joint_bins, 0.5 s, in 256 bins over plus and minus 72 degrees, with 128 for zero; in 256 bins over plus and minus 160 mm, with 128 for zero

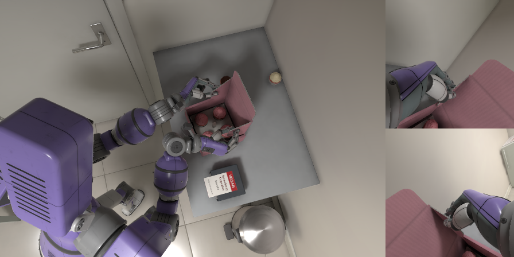R joints 27 1 -29 111 -62 -87 135, 519 -173 223, 92 -10 -37, -11 -99 1, 2, tips 17 38 124, 24 56 127, 7 55 125, -10 43 56. L joints 35 0 -26 99 -11 -45 96, 599 -27 223, 57 -73 -37, -79 -61 1, 4, tips 17 -37 124, 25 -57 128, 6 -55 125, -10 -43 56. Torso joints 500. Base. Camera 230 -224 1250, 20 16 -97, 63 -78 0

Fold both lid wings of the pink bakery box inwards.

123 136 113 129 127 118 142 1 128 128 128 128 128 128 128 128 128 128 128 128 121 144 118 136 122 131 148 0 128 128 128 128 129 127 128 128 128 128 128 128 128 128 128 128
